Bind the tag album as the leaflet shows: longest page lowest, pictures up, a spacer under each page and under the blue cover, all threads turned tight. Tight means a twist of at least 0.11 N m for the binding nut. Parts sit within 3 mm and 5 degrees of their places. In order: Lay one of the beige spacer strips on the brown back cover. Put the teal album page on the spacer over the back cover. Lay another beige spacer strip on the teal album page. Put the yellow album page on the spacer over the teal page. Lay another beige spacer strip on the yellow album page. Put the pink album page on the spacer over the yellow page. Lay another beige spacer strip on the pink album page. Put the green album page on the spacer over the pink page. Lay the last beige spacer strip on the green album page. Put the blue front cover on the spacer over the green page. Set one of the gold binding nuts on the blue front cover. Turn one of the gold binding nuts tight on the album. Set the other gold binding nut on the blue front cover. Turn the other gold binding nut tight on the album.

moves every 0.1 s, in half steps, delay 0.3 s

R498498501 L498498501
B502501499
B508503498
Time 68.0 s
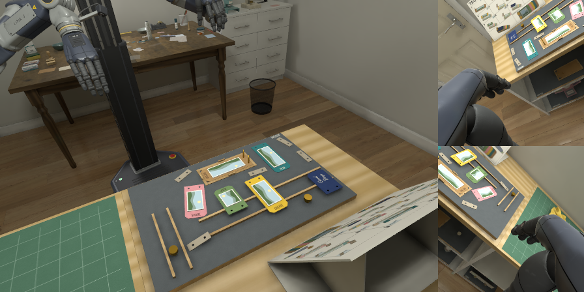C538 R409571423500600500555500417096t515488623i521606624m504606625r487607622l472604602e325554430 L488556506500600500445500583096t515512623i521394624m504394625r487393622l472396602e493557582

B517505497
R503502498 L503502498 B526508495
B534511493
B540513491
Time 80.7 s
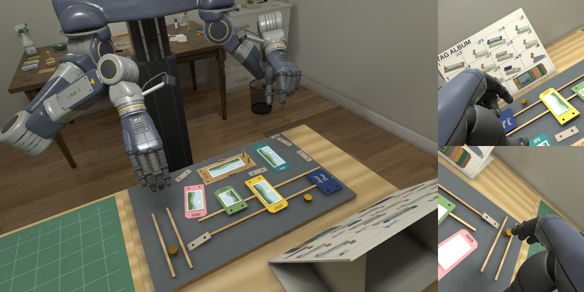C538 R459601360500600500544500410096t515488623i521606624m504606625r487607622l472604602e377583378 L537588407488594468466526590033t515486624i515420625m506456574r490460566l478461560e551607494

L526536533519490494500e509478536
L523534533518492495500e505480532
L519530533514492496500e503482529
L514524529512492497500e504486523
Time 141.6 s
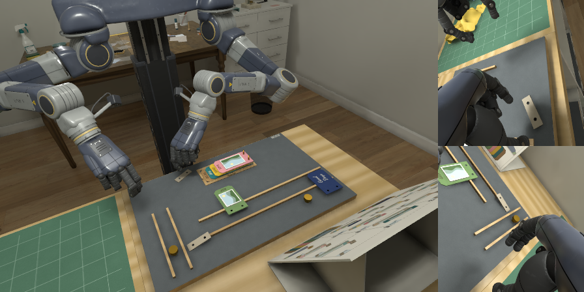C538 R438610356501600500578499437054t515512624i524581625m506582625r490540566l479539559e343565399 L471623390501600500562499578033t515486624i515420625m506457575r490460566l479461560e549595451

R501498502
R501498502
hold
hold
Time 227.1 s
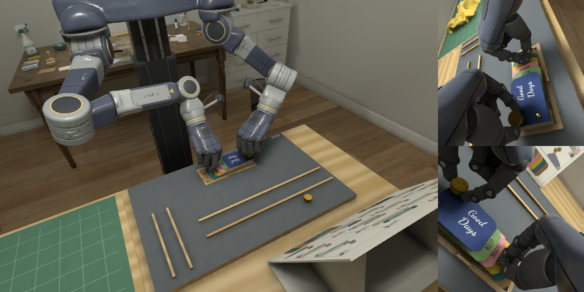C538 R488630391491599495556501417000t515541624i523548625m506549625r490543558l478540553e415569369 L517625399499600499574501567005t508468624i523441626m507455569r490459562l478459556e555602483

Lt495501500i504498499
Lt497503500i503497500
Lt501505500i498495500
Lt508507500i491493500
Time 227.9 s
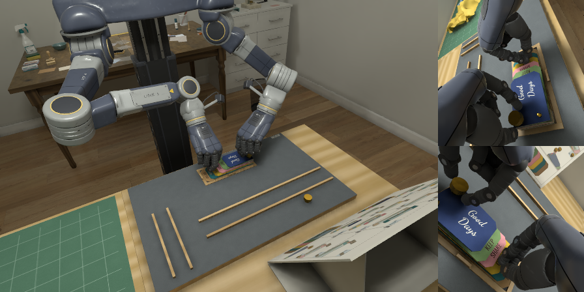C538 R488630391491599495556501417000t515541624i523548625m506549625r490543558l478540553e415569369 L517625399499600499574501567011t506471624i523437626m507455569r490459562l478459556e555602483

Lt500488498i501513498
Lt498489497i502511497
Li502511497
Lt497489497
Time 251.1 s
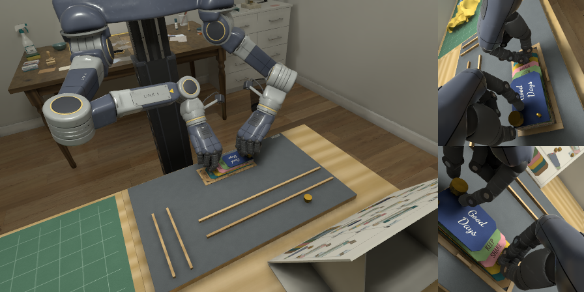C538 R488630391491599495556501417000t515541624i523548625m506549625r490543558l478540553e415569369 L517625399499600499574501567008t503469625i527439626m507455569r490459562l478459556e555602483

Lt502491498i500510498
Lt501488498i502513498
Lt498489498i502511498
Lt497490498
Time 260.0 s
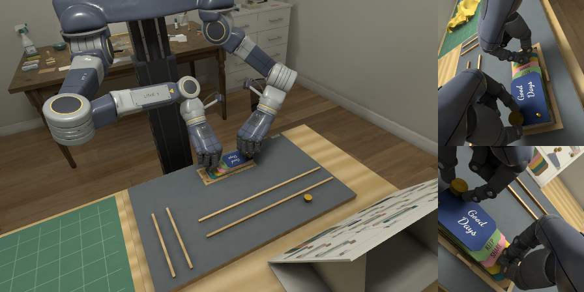C538 R488630391491599495556501417000t515541624i523548625m506549625r490543558l478540553e415569369 L517625399499600499574501567007t512469625i521440626m507455569r490459562l478459556e555602483

Lt499491498i500507498
Lt494496499i502501499
Lt492500499i504498500
Lt495501499i501496500
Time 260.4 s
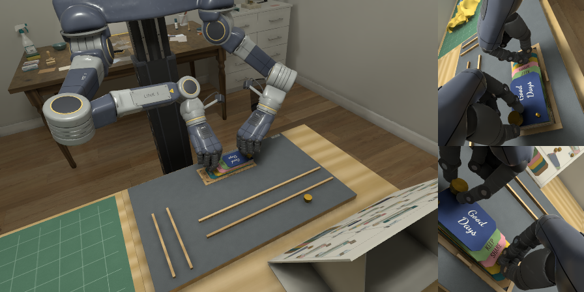C538 R488630391491599495556501417000t515541624i523548625m506549625r490543558l478540553e415569369 L517625399499600500574501567003t508467625i526443626m507455569r490459562l478459556e555602484

Lt503506499i496494500
Lt510507500i490493500
Lt513506500i488494500
Lt499499500i501501500
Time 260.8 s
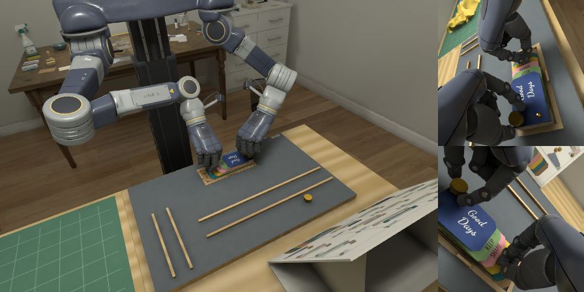C538 R488630391491599495556501417000t515541624i523548625m506549625r490543558l478540553e415569369 L517625399499600499574501567005t501467624i529441626m507455569r490459562l478459556e555602483

Lt501499500i499499500m500501503r500500502l500501501
Lt504500500i496498500m499501504l500502503
Li493497499m499501504r500500502
Lr500500502l501501502
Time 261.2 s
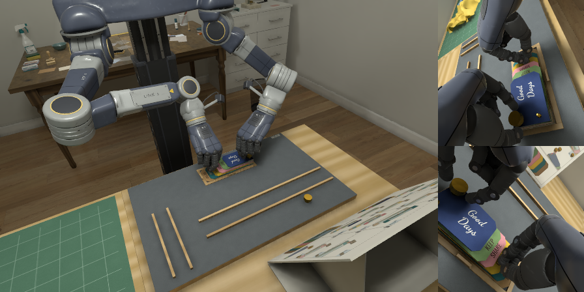C538 R488630391491599495556501417000t515541624i523548625m506549625r490543558l478540553e415569369 L517625399499600499574501567012t509472625i522436626m507455570r490459562l478459556e555602483

Lt501494500i499505500m500500501r500501502
L498500501502500499500i500504500
Lt500497500i500505500
Lt500500499i500506500
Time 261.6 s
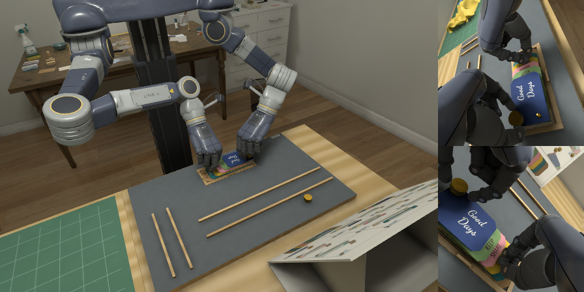C538 R488630391491599495556501417000t515541624i523548625m506549625r490543558l478540553e415569369 L517625399499600499574501567013t515473625i515434625m506456574r490459565l479461559e555602483

Lt501491497i501507498
Lt502478493i503518493m500500497r500500497l500500498
Lt504467487i506527487
L500498500499508498500t504466486i506529486m500500497r500500497l501500497
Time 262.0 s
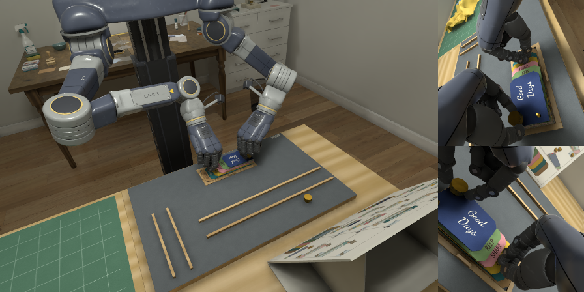C538 R488630391491599495556501417000t515541624i523548625m506549625r490543558l478540553e415569369 L517625399500600500574500567009t515471625i515438626m506456574r490460566l479461559e556602483

L498498501499516498500m500500497r500500497
L498498501500526500500m500500497r500500497l501500498
L498498501500534500500m500500497r500500497l500500498
L498498501500536500500i506530485m500500497r500500497l500500498
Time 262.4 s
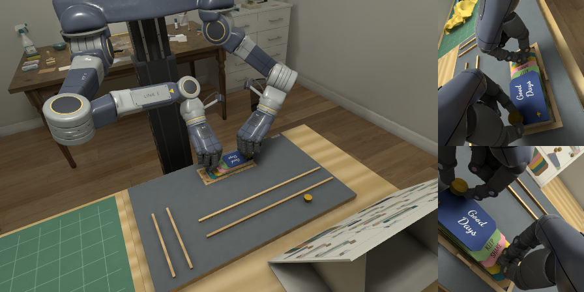C538 R488630391491599495556501417000t515541624i523548625m506549625r490543558l478540553e415569369 L518625399501600500577500564006t516468624i515439625m506456571r490460563l479461556e556602483

L498498501500534500500e512478472
L498498501500522500500t502467485m500500497r500499497l500499498
hold
Lt501467485m500500497
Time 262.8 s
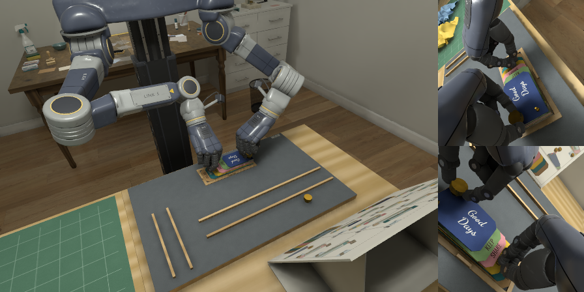C538 R488630391491599495556501417000t515541624i523548625m506549625r490543558l478540553e415569369 L518625399500600500590500544006t517468625i515439625m506456567r491460559l479461554e557599478

Lr499499499l500499499
L498498501500502500500
L496498500501514502500
L496498500501528502500t500468486m500499499r500498499l500499499
L497498502500534500500
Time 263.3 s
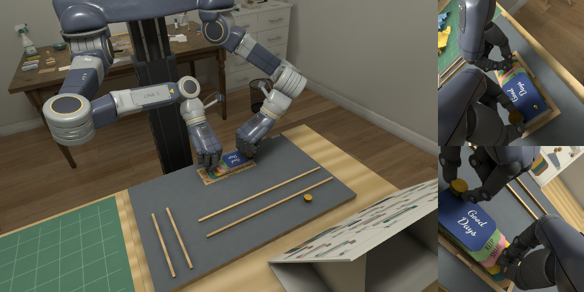C538 R488630391491599495556501417000t515541624i523548625m506549625r490543558l478540553e415569369 L518625399500600500593500538006t517468624i515439625m506456564r490459557l479460552e559597476

L497498502500534500500
L496498500500522500500
hold
hold
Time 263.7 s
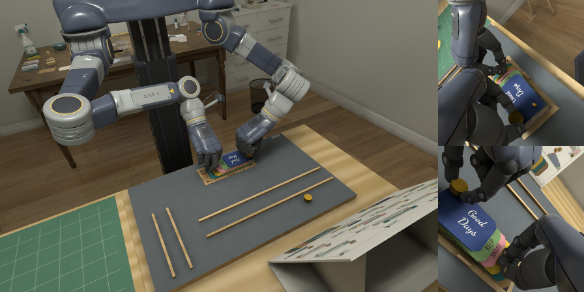C538 R488630391491599495556501417000t515541624i523548625m506549625r490543558l478540553e415569369 L517625399500600500598500522006t516468624i515439625m506455563r490457556l478458551e559595472

L496498500500514500500
L496498500500528500500
L496498500500534500500
L496498500500534500500e503478468
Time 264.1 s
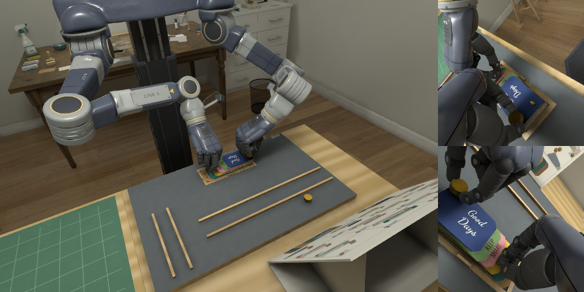C538 R488630391491599495556501417000t515541624i523548625m506549625r490543558l478540553e415569369 L517625399500600500599500512006t516468624i515439625m506455563r490457556l478458551e559594470

L496498500500522500500
hold
hold
L498500501
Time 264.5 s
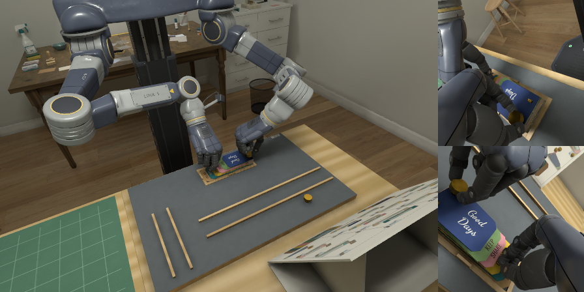C538 R488630391491599495556501417000t515541624i523548625m506549625r490543558l478540553e415569369 L517625399500600500599500490006t516468625i515439625m506455563r490457556l478458551e559591464

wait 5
Lt499468486
hold
Lt499469487i506529486
Lt499485495i502515495
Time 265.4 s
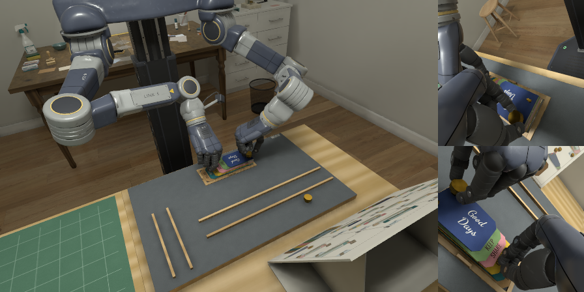C538 R488630391491599495556501417000t515541624i523548625m506549625r490543558l478540553e415569369 L517625399500600500599500487006t516468624i515439625m506455563r490457556l478458551e559590464

Lt501500500i500499500
Lt500501500i500498500
Lt500502500i500497500
L500500500t500503500i500497500
Lt500506500i500494500m500501503r500502502l500501502
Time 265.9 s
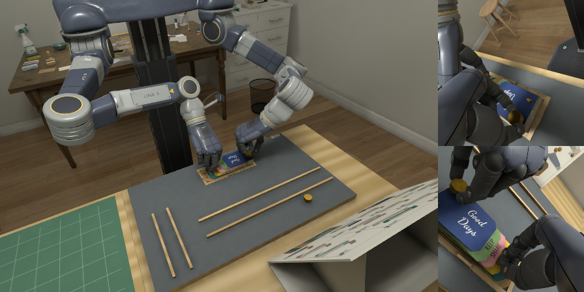C538 R488630391491599495556501417000t515541624i523548625m506549625r490543558l478540553e415569369 L517625399500600500599500487008t516469625i515438625m506455563r490457556l478458551e559590464

Lt499505500i499496500m500500504r500501504l500501503
Lt499502500i500497500m500501508r500503504l501502506
Lm500502505r500501506l500501504
Lm500501504r500500504l500500503
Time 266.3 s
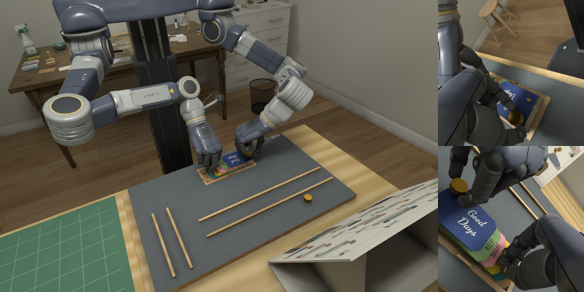C538 R488630391491599495556501417000t515541624i523548625m506549625r490543558l478540553e415569369 L517625399500600500599500486016t516475625i515433625m506456564r490458557l478459552e559590463

Lm500500502r500500504l500500502
Lm500500502
L498498501500478500500m500500502r500500502
L497498502500446500500m500500502l501500501
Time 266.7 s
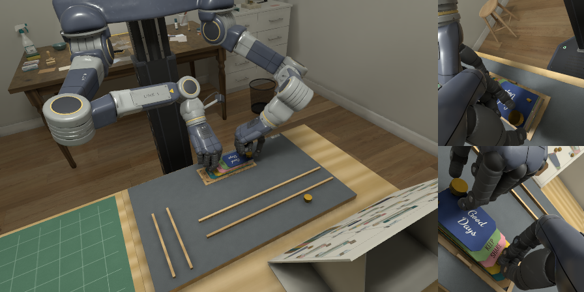C538 R488630391491599495556501417000t515541624i523548625m506549625r490543558l478540553e415569369 L517625399500600500599500486017t515476625i515431625m506457571r490459563l478460557e559590463

L497498502500426500500r500500501
L498498501500420500500m500499502e496532565
L500498500500420500500l500501501
L500500500500420500500
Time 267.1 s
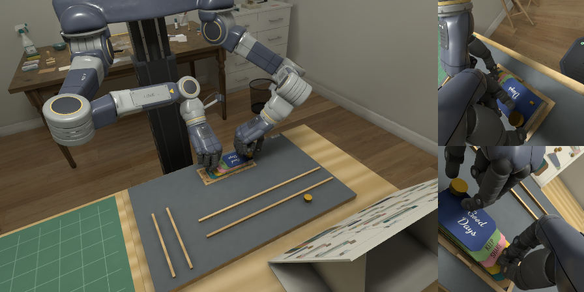C538 R488630391491599495556501417000t515541624i523548625m506549625r490543558l478540553e415569369 L517625399500600500599500513017t515476625i515431625m507457573r490459565l479460558e559593468

L499500498500420500500
L499500498500420500500
L500498500498442501500
L498498501498474501500
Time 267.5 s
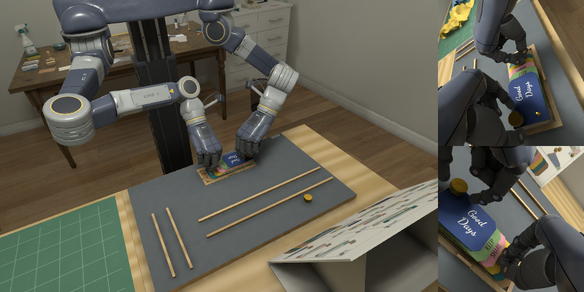C538 R488630391491599495556501417000t515541624i523548625m506549625r490543558l478540553e415569369 L517625399500600500574500568018t515476625i515431625m507456575r490460566l479461559e557600482

hold
hold
hold
hold
